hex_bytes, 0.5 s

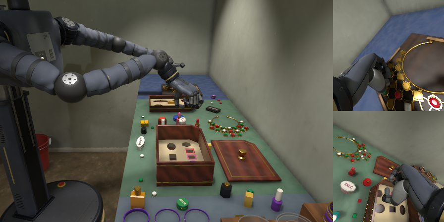R 92 354 844, 5 100 0, 98 -5 -21, 16, tips 17 25 106, 17 68 108, 6 44 74, -10 40 66, -21 39 60. L 55 480 1593, 2 100 5, -30 6 -95, 0, tips 17 -41 106, 20 -52 108, 6 -44 74, -10 -40 66, -21 -39 59. Base. Camera 1290, 1 39 92, 100 -2 0

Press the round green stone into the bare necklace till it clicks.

800800800800800800D618008008008008008008008008008008008008008008007FC803830800800800FF081179F7B98168767AC8017FE7BA8018037BE8087F97CE800800800
